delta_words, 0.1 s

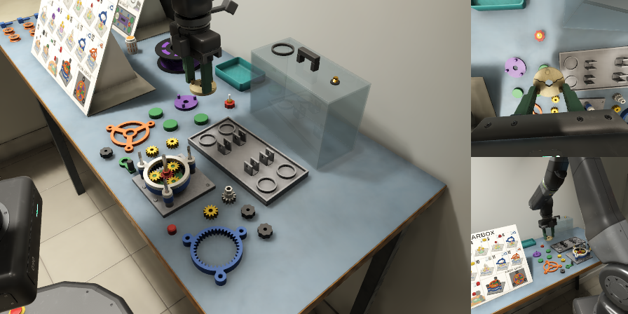R -85 448 723, 0 100 -1, 66 0 -75, 48. Base. Camera 567, -1 68 73, 100 1 0

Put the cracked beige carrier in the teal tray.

R right 22 down 1 away 62 cw 3 close 10 B500500500
